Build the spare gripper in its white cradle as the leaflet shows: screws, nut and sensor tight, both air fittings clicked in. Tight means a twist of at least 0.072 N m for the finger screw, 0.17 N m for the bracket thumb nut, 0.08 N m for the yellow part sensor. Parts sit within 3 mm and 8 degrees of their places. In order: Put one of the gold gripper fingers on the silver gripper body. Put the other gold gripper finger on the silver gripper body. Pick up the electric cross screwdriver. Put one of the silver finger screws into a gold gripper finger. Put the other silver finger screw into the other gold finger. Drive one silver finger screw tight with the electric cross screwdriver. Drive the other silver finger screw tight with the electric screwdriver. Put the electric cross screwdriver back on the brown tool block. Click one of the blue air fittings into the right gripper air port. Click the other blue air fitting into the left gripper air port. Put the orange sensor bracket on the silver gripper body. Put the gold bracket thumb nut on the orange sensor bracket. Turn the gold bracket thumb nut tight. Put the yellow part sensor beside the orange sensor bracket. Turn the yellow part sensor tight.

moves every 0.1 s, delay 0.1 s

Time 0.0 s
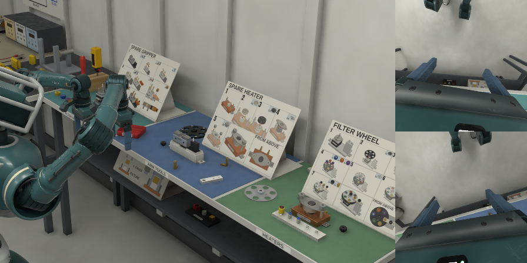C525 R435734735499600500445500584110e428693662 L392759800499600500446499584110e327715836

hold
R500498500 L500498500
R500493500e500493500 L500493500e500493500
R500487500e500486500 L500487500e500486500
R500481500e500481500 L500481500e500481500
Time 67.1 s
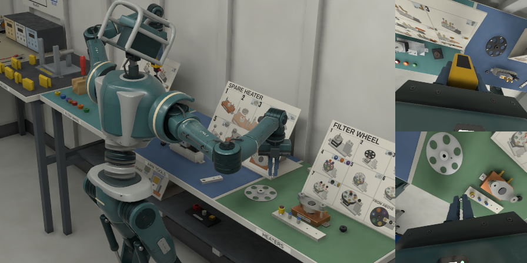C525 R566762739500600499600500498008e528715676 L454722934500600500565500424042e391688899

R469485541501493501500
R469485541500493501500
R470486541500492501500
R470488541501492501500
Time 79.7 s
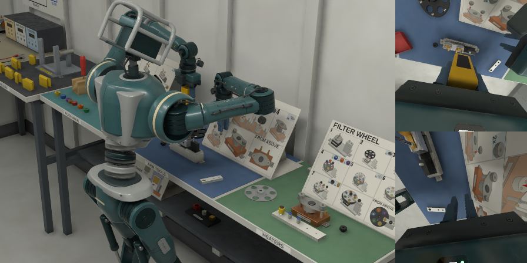C525 R529763828500600500576500565018e559703760 L492738841500600500565500424042e435667886

hold
hold
hold
L500504501
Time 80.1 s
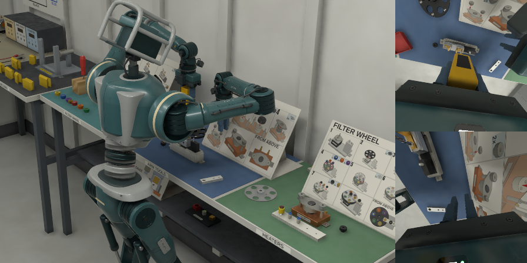C525 R529763828500600500576500565018e559703760 L492738841500600500565501424042e435667886

hold
hold
hold
L500504500
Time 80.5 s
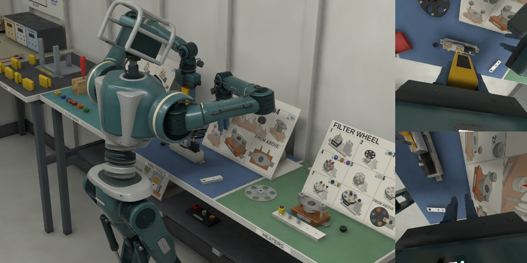C525 R529763828500600500576500565018e559703760 L492738841500600500565500424042e435667886

hold
hold
hold
L500504501
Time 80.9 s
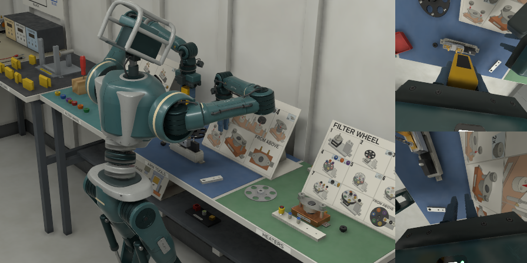C525 R529763828500600500576500565018e559703760 L492738841500600500565501424042e435667886

hold
hold
hold
hold
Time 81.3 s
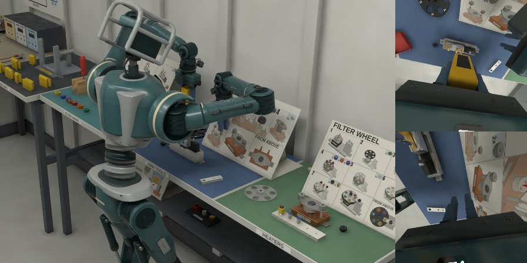C525 R529763828500600500576500565018e559703760 L492738841500600500565500424042e435667886

L500504500
hold
hold
hold
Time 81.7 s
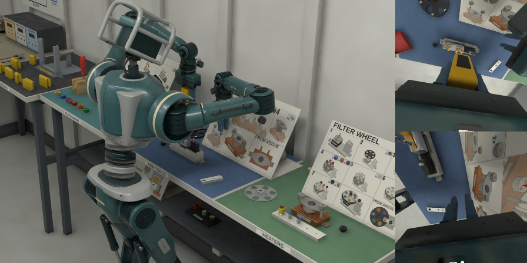C525 R529763828500600500576500565018e559703760 L492738841500600500565501424042e435667886

L500504501
hold
hold
hold
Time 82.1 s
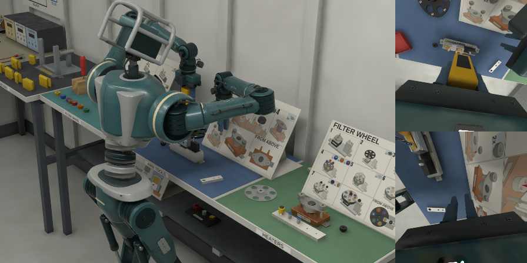C525 R529763828500600500576500565018e559703760 L492739841500600500565500424042e435667886

hold
hold
hold
L500504500
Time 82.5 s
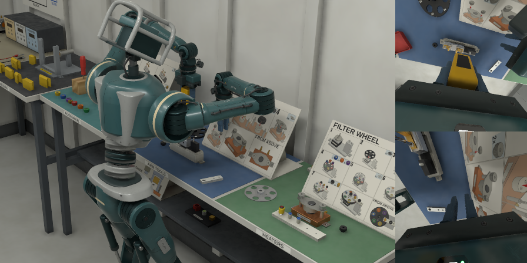C525 R529763828500600500576500565018e559703760 L492739841500600500565500424042e435667886

hold
hold
hold
hold
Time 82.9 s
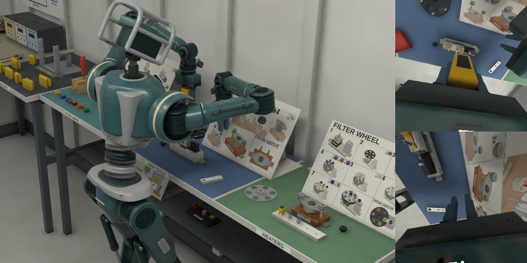C525 R529763828500600500576500565018e559703760 L492739841499600500567501425042e435667886

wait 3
L500503501
L500502501
L500501501
L500500500
L500500500500500500500
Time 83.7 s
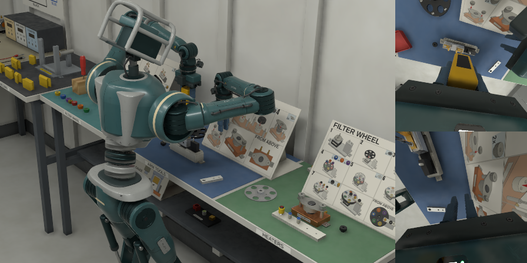C525 R529763828500600500576500565018e559703760 L492739841499600500566500425042e435667886

L500500500500499500500
L500500500500498500500
L500500500500497500500
L500500500500497500500
